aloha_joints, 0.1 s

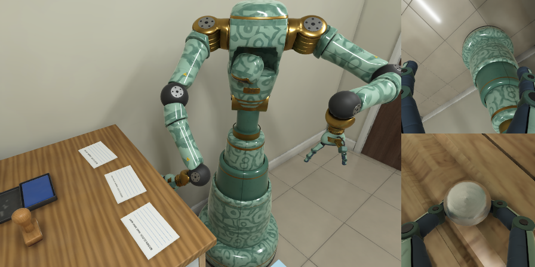R joints 62 21 -115 54 41 -96 -7, 400 -302 35, 1 -90 -43, 41 40 -82, 20, tips 0 -18 95, 0 13 95. L joints 55 57 -64 112 -111 91 -39, 355 203 164, 0 0 -100, 0 -100 0, 83, tips 0 50 96, 0 -49 97. Torso joints 433. Camera 921 -54 590, -83 -14 -53, -15 99 -2
[0.963, 0.990, -1.122, 1.961, -1.936, 1.589, -0.683, 1.00, 0.000, 0.050, 0.096, 0.000, -0.049, 0.097, 1.081, 0.374, -2.012, 0.951, 0.715, -1.680, -0.120, 0.24, 0.000, -0.018, 0.095, 0.000, 0.013, 0.095, 0.433]

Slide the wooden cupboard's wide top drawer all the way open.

[0.963, 0.990, -1.122, 1.961, -1.937, 1.589, -0.683, 1.00, 0.000, 0.050, 0.096, 0.000, -0.049, 0.097, 1.081, 0.374, -2.011, 0.954, 0.715, -1.681, -0.119, 0.16, 0.000, -0.015, 0.096, 0.000, 0.012, 0.097, 0.433]
